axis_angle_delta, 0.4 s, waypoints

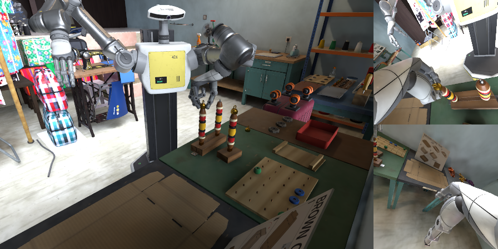R 423 -472 1079, 0 0 -100, 100 0 0, 104, tips 9 -10 133, 25 112 135, 7 113 135, -11 113 131. L 658 -13 1005, 0 0 -100, 66 75 0, 17, tips 16 -35 134, 26 -68 135, 7 -67 135, -11 -46 60. Base. Camera 1362 -345 1305, -84 32 -44, 35 94 1

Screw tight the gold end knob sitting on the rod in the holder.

right position: 0.0 -0.1 -0.1; rotation: 0.43 0.90 -0.01 0.2; thumb: 0.0 0.0 0.0
left position: 0.0 -0.2 0.0; rotation: 0.04 0.02 1.00 6.5; gripper: 1.5; thumb: 0.0 0.1 0.0; index: 0.0 -0.1 0.0; middle: 0.0 -0.1 0.0; ring: 0.0 0.1 0.1
base: 0.0 0.0 0.0
